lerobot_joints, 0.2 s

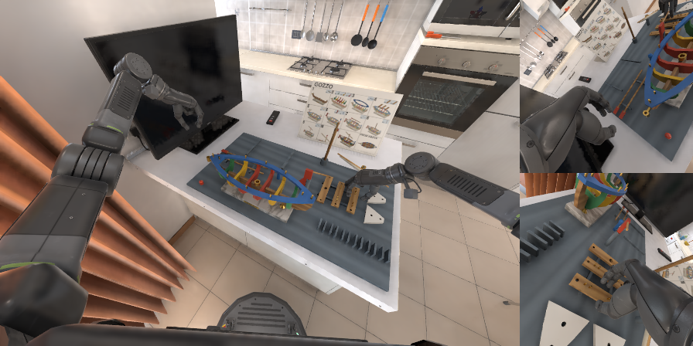R joints 67 64 -83 79 116 -53 -63, 484 -350 941, 1 0 -100, 45 89 0, 33, tips 15 23 125, 24 71 126, 6 71 126, -10 40 66, -22 39 60. L joints 77 28 -33 43 71 -89 -49, 638 287 1134, 0 0 -100, -59 81 0, 25, tips 15 -27 124, 24 -66 125, 6 -67 125, -10 -41 66, -21 -39 60. Torso joints 397. Base. Head 3 47. Camera 73 3 1489, 68 3 -73, 5 -100 0
{"right_j1.pos": 67.2, "right_j2.pos": 63.9, "right_j3.pos": -82.7, "right_j4.pos": 79.1, "right_j5.pos": 116.3, "right_j6.pos": -53.0, "right_j7.pos": -63.1, "right_grip.pos": 35, "right_thumb_x.pos": 15.2, "right_thumb_y.pos": 22.7, "right_thumb_z.pos": 124.9, "right_index_x.pos": 24.1, "right_index_y.pos": 71.1, "right_index_z.pos": 125.8, "right_middle_x.pos": 5.9, "right_middle_y.pos": 71.1, "right_middle_z.pos": 125.7, "right_ring_x.pos": -9.8, "right_ring_y.pos": 40.4, "right_ring_z.pos": 65.9, "right_little_x.pos": -21.6, "right_little_y.pos": 38.7, "right_little_z.pos": 59.6, "left_j1.pos": 77.1, "left_j2.pos": 27.7, "left_j3.pos": -32.6, "left_j4.pos": 43.5, "left_j5.pos": 71.0, "left_j6.pos": -89.0, "left_j7.pos": -48.7, "left_grip.pos": 26, "left_thumb_x.pos": 14.9, "left_thumb_y.pos": -27.0, "left_thumb_z.pos": 124.4, "left_index_x.pos": 23.6, "left_index_y.pos": -66.4, "left_index_z.pos": 125.4, "left_middle_x.pos": 6.5, "left_middle_y.pos": -66.8, "left_middle_z.pos": 125.1, "left_ring_x.pos": -10.0, "left_ring_y.pos": -40.5, "left_ring_z.pos": 65.9, "left_little_x.pos": -21.1, "left_little_y.pos": -38.6, "left_little_z.pos": 59.7, "t1.pos": 397.2, "forward.pos": 0.0, "left.pos": 0.0, "turn_left.pos": 0.0, "pan.pos": 2.8, "tilt.pos": 46.9}

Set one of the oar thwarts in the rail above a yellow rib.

{"right_j1.pos": 69.0, "right_j2.pos": 63.1, "right_j3.pos": -86.7, "right_j4.pos": 78.1, "right_j5.pos": 118.2, "right_j6.pos": -51.6, "right_j7.pos": -64.2, "right_grip.pos": 35, "right_thumb_x.pos": 15.4, "right_thumb_y.pos": 22.7, "right_thumb_z.pos": 124.9, "right_index_x.pos": 24.1, "right_index_y.pos": 71.1, "right_index_z.pos": 125.8, "right_middle_x.pos": 5.8, "right_middle_y.pos": 71.1, "right_middle_z.pos": 125.7, "right_ring_x.pos": -9.8, "right_ring_y.pos": 40.4, "right_ring_z.pos": 65.4, "right_little_x.pos": -21.4, "right_little_y.pos": 38.7, "right_little_z.pos": 59.7, "left_j1.pos": 77.5, "left_j2.pos": 27.6, "left_j3.pos": -32.7, "left_j4.pos": 43.3, "left_j5.pos": 71.0, "left_j6.pos": -89.2, "left_j7.pos": -48.7, "left_grip.pos": 26, "left_thumb_x.pos": 15.2, "left_thumb_y.pos": -27.4, "left_thumb_z.pos": 124.4, "left_index_x.pos": 23.6, "left_index_y.pos": -66.1, "left_index_z.pos": 125.4, "left_middle_x.pos": 6.5, "left_middle_y.pos": -66.8, "left_middle_z.pos": 125.1, "left_ring_x.pos": -10.0, "left_ring_y.pos": -40.6, "left_ring_z.pos": 65.9, "left_little_x.pos": -20.8, "left_little_y.pos": -38.6, "left_little_z.pos": 59.8, "t1.pos": 394.0, "forward.pos": -0.1, "left.pos": 0.0, "turn_left.pos": 0.0, "pan.pos": 2.8, "tilt.pos": 46.8}
